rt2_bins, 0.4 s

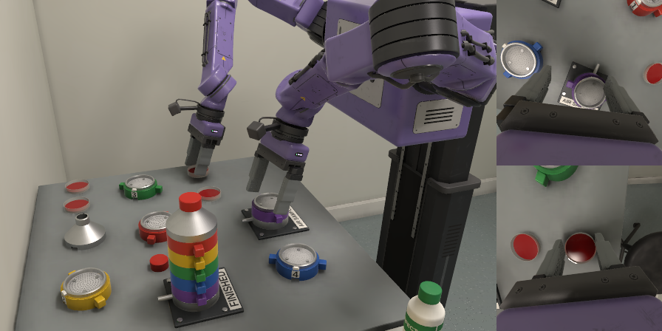R 451 -182 832, 31 6 -95, 17 -99 -1, 53. L 370 108 885, 33 7 -94, 21 -98 0, 91. Base. Camera 654 843 1331, -28 -86 -43, -95 31 0

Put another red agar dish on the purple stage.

0 111 173 152 127 128 163 120 136 146 130 128 128 72 8 128 128 128
